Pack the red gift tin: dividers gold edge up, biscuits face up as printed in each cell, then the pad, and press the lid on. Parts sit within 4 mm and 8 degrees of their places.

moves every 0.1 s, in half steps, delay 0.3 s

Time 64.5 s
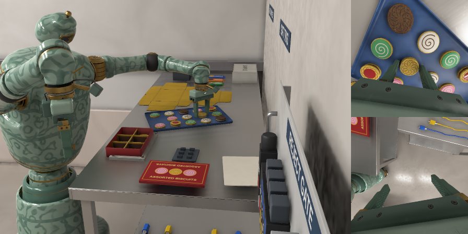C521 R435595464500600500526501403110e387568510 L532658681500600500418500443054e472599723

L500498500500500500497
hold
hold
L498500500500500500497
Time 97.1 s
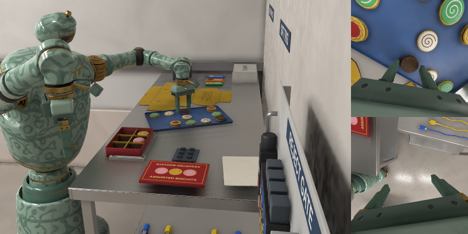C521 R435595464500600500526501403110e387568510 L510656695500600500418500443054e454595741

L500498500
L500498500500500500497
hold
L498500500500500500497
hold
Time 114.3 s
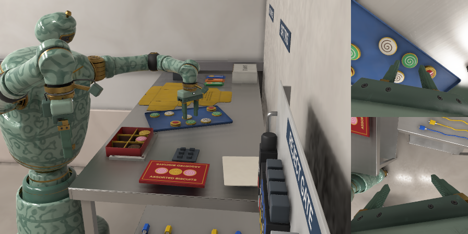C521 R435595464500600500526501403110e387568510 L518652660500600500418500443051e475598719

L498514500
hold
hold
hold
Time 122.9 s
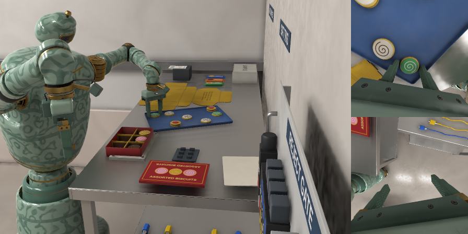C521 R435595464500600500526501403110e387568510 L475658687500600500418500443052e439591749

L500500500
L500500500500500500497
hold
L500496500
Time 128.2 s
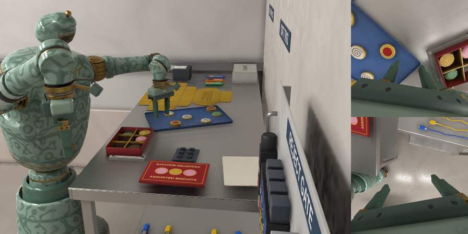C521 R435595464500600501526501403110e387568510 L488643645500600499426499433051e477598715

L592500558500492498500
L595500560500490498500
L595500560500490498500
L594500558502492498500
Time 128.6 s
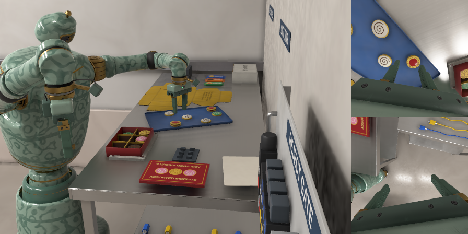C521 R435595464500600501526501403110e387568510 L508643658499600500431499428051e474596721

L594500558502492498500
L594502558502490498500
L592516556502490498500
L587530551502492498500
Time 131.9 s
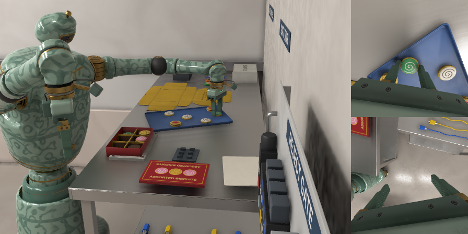C521 R435595464500600501526501403110e387568510 L550658685500600500442500418046e481600707

L477428489500504500500
L454424475500508500500
L430448458500510500500
L413476445500510502500
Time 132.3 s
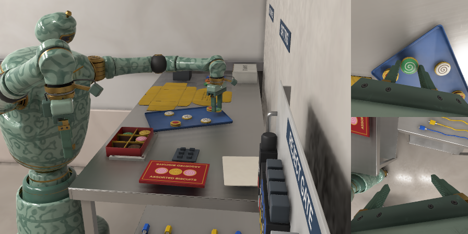C521 R435595464500600501526501403110e387568510 L549651685500600500442500418046e481598708

L405494440500510502500
L401498439500508502500
L401502439500508502500
L401502439498510502500
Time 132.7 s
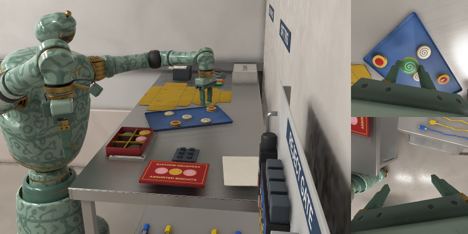C521 R435595464500600501526501403110e387568510 L535642675501600500437501423046e476594717

L401502439498510502500
L403500439500508502500
L403500439500508502500
L401502439500510502500
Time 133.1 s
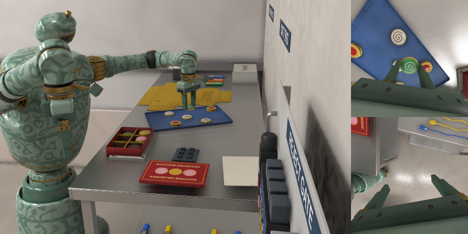C521 R435595464500600501526501403110e387568510 L514642662501600500432501427046e473596722

L403502439498510502500
L405500438498508502500
L403500439500508502500
L403502439500510502500
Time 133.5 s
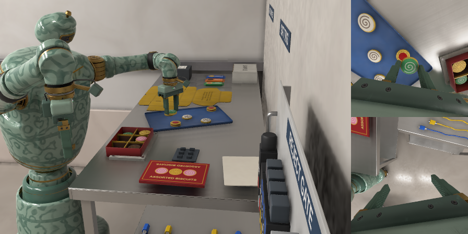C521 R435595464500600501526501403110e387568510 L494642649501600500427501432046e475597719

L403502437500510502500
L403502439500510500500
L403506439500508500500
L408510442500508502500
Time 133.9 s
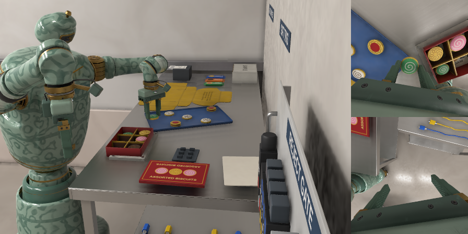C521 R435595464500600500526501403110e387568510 L474642636500600500423500437046e480599709

L426510452498508502500
L446510467498506502500
L470508482
L488506492
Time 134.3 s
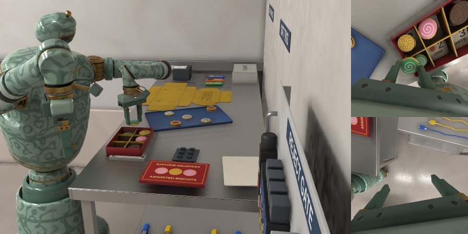C521 R435595464500600500526501403110e387568510 L455644624501600501419501441046e486602690

hold
hold
hold
L498518500
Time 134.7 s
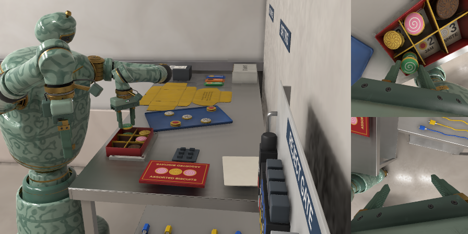C521 R435595464500600500526501403110e387568510 L450645620500600500418500443046e486604681

L498534498
L498536500
L500526500
L498514500
hold
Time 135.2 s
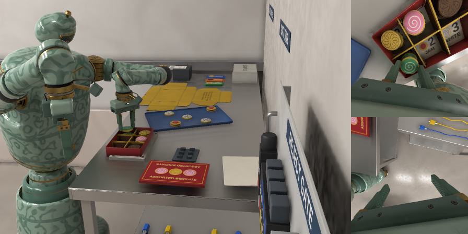C521 R435595464500600501526501403110e387568510 L449649620500600500418500443046e486606682

hold
L500500502500500500504
hold
L498496500
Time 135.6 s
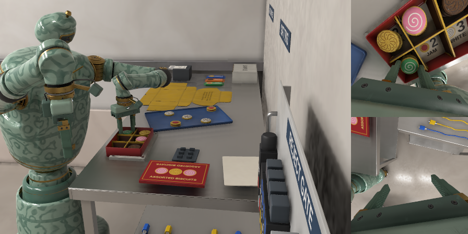C521 R435595464500600501526501403110e387568510 L449653620500600500418500443046e486608682

L498480500
L503464503
L529456520
L558458543
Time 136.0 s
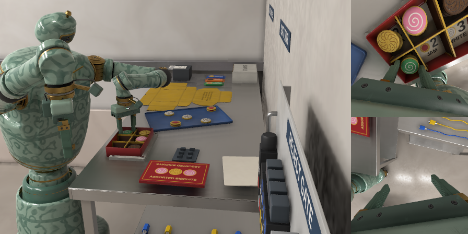C521 R435595464500600501526501403110e387568510 L449653620500600500418500443050e486608682

L578472559
L585490564
L589498565
L589500565
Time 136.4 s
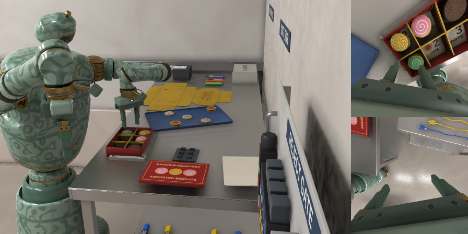C521 R435595464500600501526501403110e387568510 L456644624500600500418500443050e486602689

L589500565500500498500
L589502565
L589514563
L584526560500500500500
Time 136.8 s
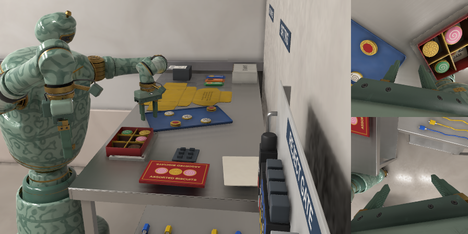C521 R435595464500600501526501403110e387568510 L475643638500600500418500443050e480598710

L566532549
L546528535
L524520517
L507512505
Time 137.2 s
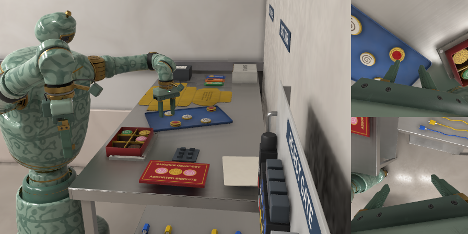C521 R435595464500600501526501403110e387568510 L494646652499600500418499443050e473597721

hold
hold
hold
L501512496500500498504
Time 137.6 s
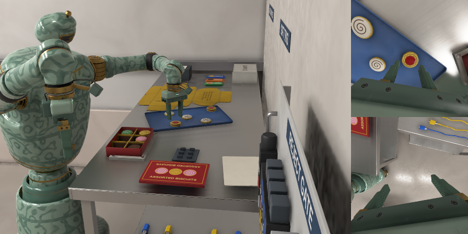C521 R435595464500600501526501403110e387568510 L500651656499600500418499443050e472599723

L505524493
L503528493
L499524496
L500514498
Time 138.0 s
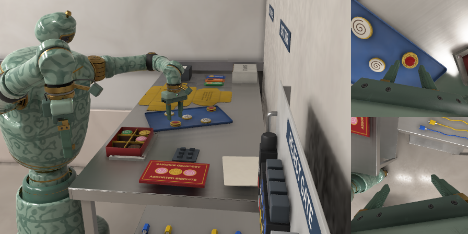C521 R435595464500600500526501403110e387568510 L500651656500600500418500443050e472599723

hold
hold
hold
L498498500500498500497
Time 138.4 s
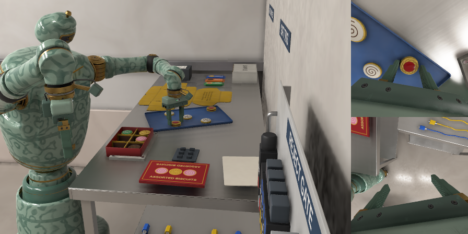C521 R435595464500600501526501403110e387568510 L501657655500600500418500443054e473601722

hold
hold
L498500502500502500497
hold
L500500500500500500497
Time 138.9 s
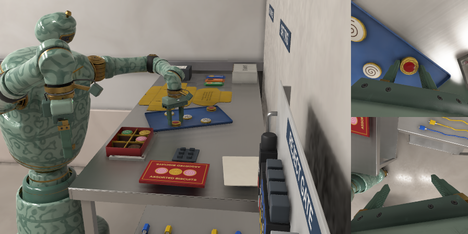C521 R435595464500600501526501403110e387568510 L501657655500600500418500442051e473601722

L500498500
L500498500500500500497
L498484500
L498462500
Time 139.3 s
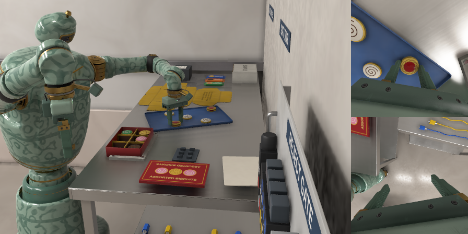C521 R435595464500600500526501403110e387568510 L501657655500600500418500443047e472601722

L490440492
L475428479
L457438460
L439462445
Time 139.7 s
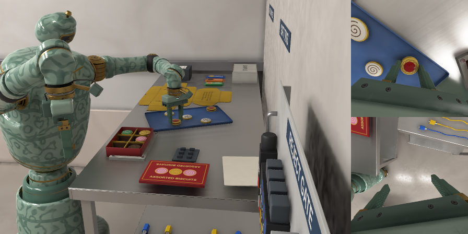C521 R435595464500600501526501403110e387568510 L501654655500600500418500443046e473600722

L429486435
L426496432
L426500432
L426500430
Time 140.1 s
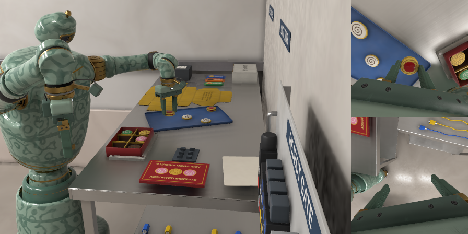C521 R435595464500600500526500403110e387568510 L492642647501600500418500443046e476596717

L428500430
L428500431
L426502432500500500500
L426502432
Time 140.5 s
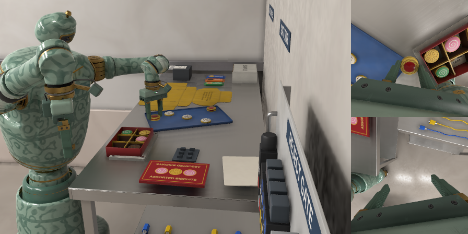C521 R435595464500600500526500403110e387568510 L477641632500600500418500443046e482598703

L428504431
L430508431
L438510442
L452510457
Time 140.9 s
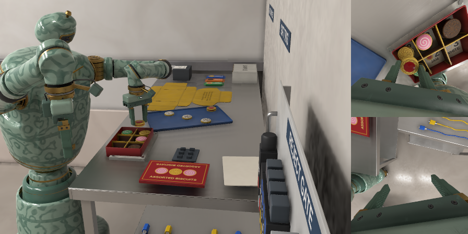C521 R435595464500600500526500403110e387568510 L461642617501600500418500443046e486600684

L472506473
L490506490
L498504498
hold
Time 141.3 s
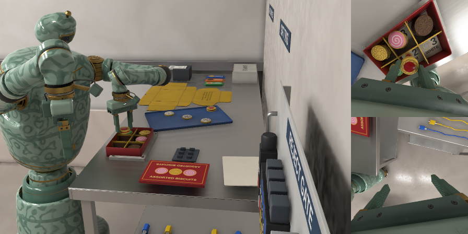C521 R435595464500600501526501403110e387568510 L448644605500600500418500443046e486603665

hold
L498516502e498518500
L498534502
L500544500
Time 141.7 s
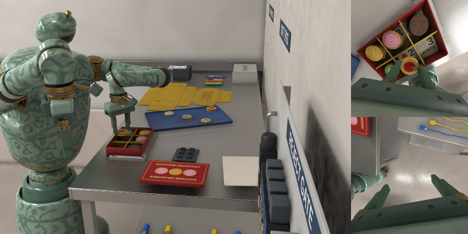C521 R435595464500600500526501403110e387568510 L447645603500600499418500443046e485603663

L500544500
L498536500
L498526500
L500512500
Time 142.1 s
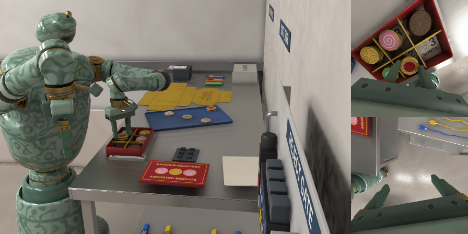C521 R435595464500600501526501403110e387568510 L447651603500600500418500443046e485608664

hold
hold
L498500502502500500505
hold
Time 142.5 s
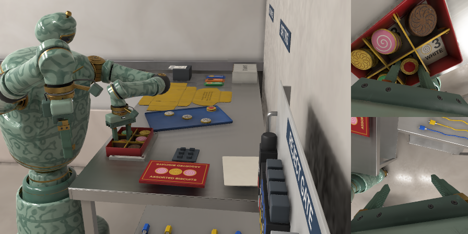C521 R435595464500600501526501403110e387568510 L446657603500600499418500443046e484612664

hold
hold
L500482500
L498448500
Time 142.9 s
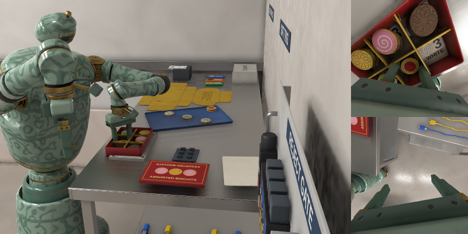C521 R435595464500600501526501403110e387568510 L446657603500600500418500443051e484611664

L514432516
L537440541
L560462563
L571484573
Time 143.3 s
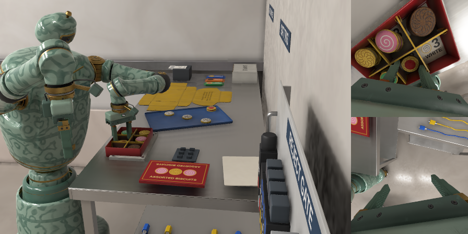C521 R435595464500600501526501403110e387568510 L447652603500600500418500442051e485608664

L573496574
L574498576500500500500e486496607
L574498576
L574500576500500500500
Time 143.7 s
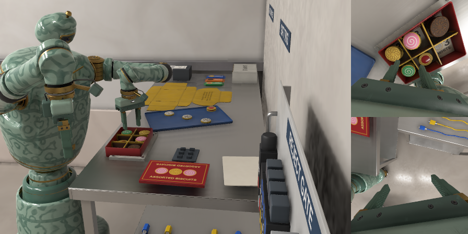C521 R435595464500600501526501403110e387568510 L458643614500600500418500443051e487601680

L575500576
L575500576500500500500
L574500576
L574498576
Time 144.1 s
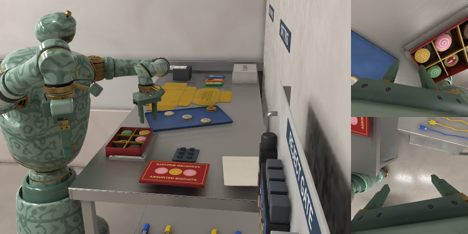C521 R435595464500600501526501403110e387568510 L474643631500600500418500443051e483600702

L575498576
L575500576
L575500574500500498500
L575498574
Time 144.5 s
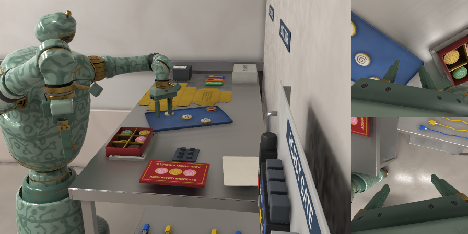C521 R435595464500600501526501403110e387568510 L490643647500600500418499443051e476597718

L575498576
L575500576
L577500576
L577498574
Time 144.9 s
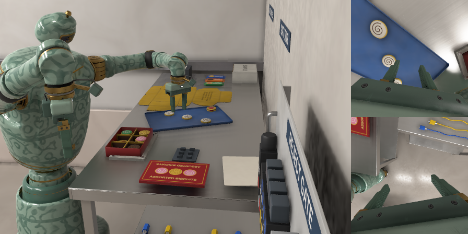C521 R435595464500600501526501403110e387568510 L507644663500600500418499443051e470596726

L577498574500500498500
L577500576
L575508574
L574522570
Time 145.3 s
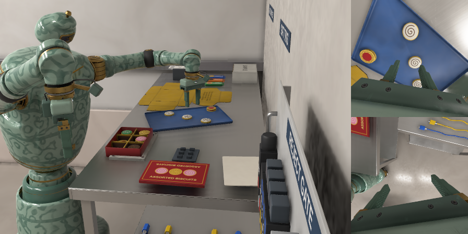C521 R435595464500600500526501403110e387568510 L523644680499600500418499443051e469595727

L564528560
L546528543
L528520525
L512512508
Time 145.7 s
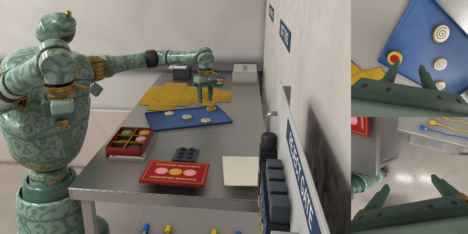C521 R435595464500600500526500403110e387568510 L539646696499600499418499443051e472595723

L502506500
L500502498
hold
hold
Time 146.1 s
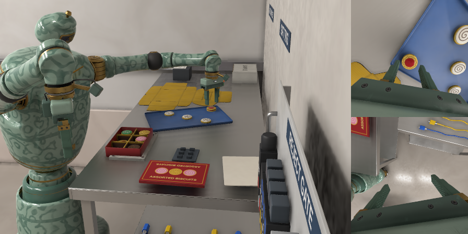C521 R435595464500600500526500403110e387568510 L545651702499600500418499443051e475597719

L498516500500500498504
L497530503
L497534503
L498528500
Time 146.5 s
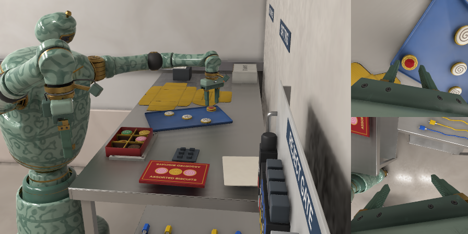C521 R435595464500600501526501403110e387568510 L546651702500600500418500443051e475597719

L498516498
L498504500
L498500502
hold
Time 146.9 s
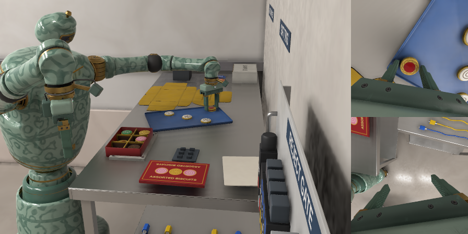C521 R435595464500600501526501403110e387568510 L545658702500600500418500443055e474600720

L498500500500500500497
hold
L500498500500500500497
L500498500
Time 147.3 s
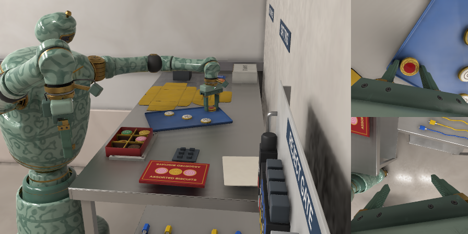C521 R435595464500600500526501403110e387568510 L545659703500600500418500443055e474600720

L498498500500500500497
hold
L498498500500500500497
hold
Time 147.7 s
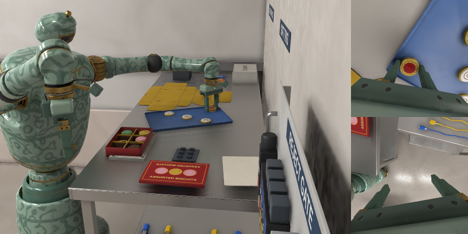C521 R435595464500600501526501403110e387568510 L545659702500600500418500443047e474600720

L500494500
L500474500
L496450499
L480430484
L462426465
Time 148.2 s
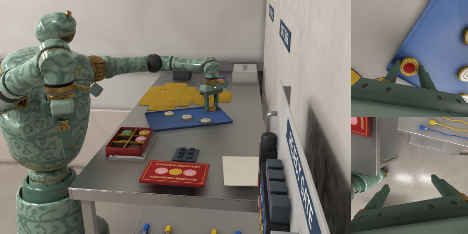C521 R435595464500600501526501403110e387568510 L545658702500600500418500443046e474600720

L443448445
L428476430500500502500
L420494423
L420498423
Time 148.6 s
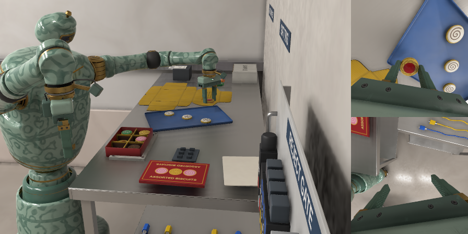C521 R435595464500600500526501403110e387568510 L541645699501600500418501443046e472595723

L418500423
L420500421
L420502421
L420502421
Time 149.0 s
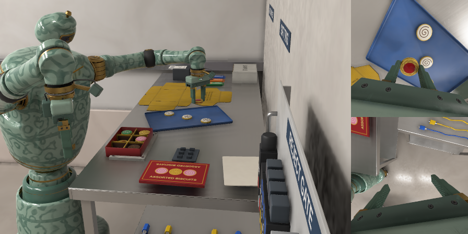C521 R435595464500600501526501403110e387568510 L526642683501600500418501443046e469595728

L420500421
L420502421501500504500e521500475
L420502421
L420500421
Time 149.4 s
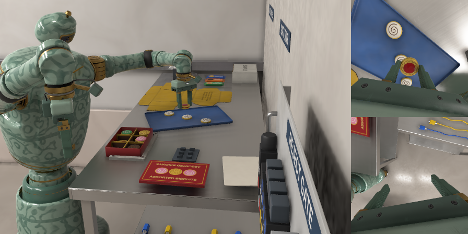C521 R435595464500600501526501403110e387568510 L510642667501600500418501443046e469596727

L420500423
L420500423
L422500423
L422500423500500500500
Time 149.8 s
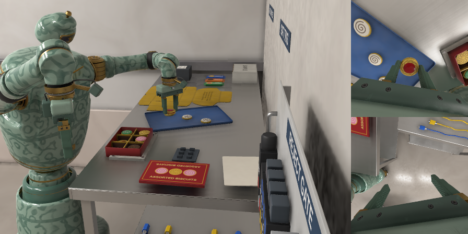C521 R435595464500600501526501403110e387568510 L493642650500600500418501443046e474597720

L422500423
L422500423
L422502423
L422502423
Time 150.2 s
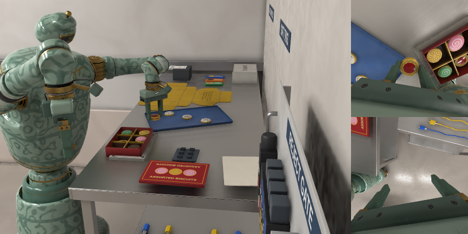C521 R435595464500600500526500403110e387568510 L477642633500600500418500443046e482599705

L425506424
L429510427500500500500
L440510441
L459508460
